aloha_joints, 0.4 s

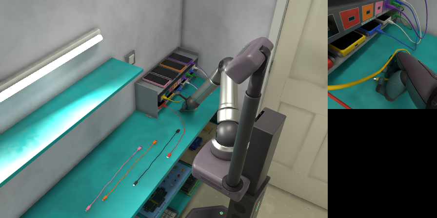R joints 58 64 27 99 32 -31 -7, 538 -340 811, 43 12 -90, 27 -96 0, 4, tips 18 33 106, 18 61 108, 6 43 74, -10 41 66, -21 39 60. Torso joints 725. Base. Camera -342 1022 2165, 46 -61 -64, -79 -61 1
[1.011, 1.121, 0.467, 1.721, 0.559, -0.537, -0.122, 0.04, 0.018, 0.033, 0.106, 0.018, 0.061, 0.108, 0.006, 0.043, 0.074, -0.010, 0.041, 0.066, -0.021, 0.039, 0.060, 0.725, 0.000, 0.000, 0.000]

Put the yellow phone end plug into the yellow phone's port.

[1.020, 1.111, 0.448, 1.682, 0.571, -0.412, -0.165, 0.05, 0.018, 0.033, 0.106, 0.018, 0.061, 0.108, 0.006, 0.043, 0.074, -0.010, 0.041, 0.066, -0.021, 0.040, 0.060, 0.725, 0.000, 0.000, 0.000]
